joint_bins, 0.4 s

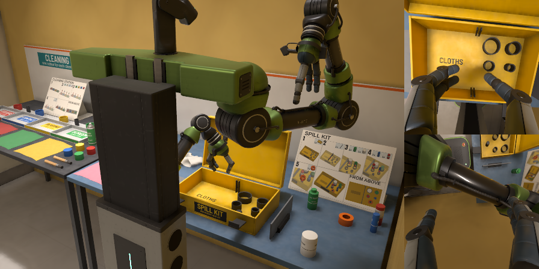R joints 29 79 128 20 115 -14, 234 -344 1460, 0 0 -100, 100 0 0, 126, tips 0 -75 146, 12 74 147, -12 74 147. L joints -18 2 132 34 -103 119, 450 52 1012, 26 1 -97, 0 -100 -1, 45, tips 0 32 146, 12 -30 147, -12 -30 147. Torso joints 653. Base. Camera -759 -637 1736, 78 51 -38, 54 -84 -1

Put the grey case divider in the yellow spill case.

128 128 128 128 128 128 255 128 128 128 128 128 128 128 128 128 100 136 114 112 144 143 58 128 124 128 128 131 128 128 131 128 128 128 128 128
